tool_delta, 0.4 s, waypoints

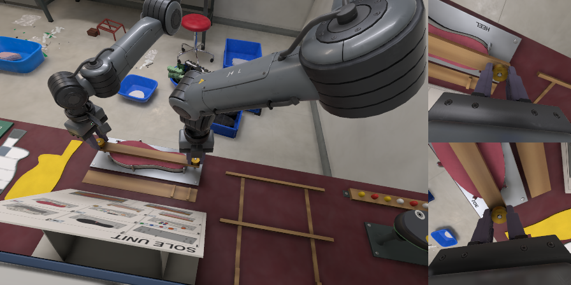R -309 575 390, 0 100 0, -39 0 -92, 27. L 1 576 346, 1 100 0, 100 -1 7, 27. Base. Camera 646, 8 81 58, 99 -10 0

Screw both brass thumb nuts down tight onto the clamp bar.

R500500500500500500512 L501499500500500500515 B500500500
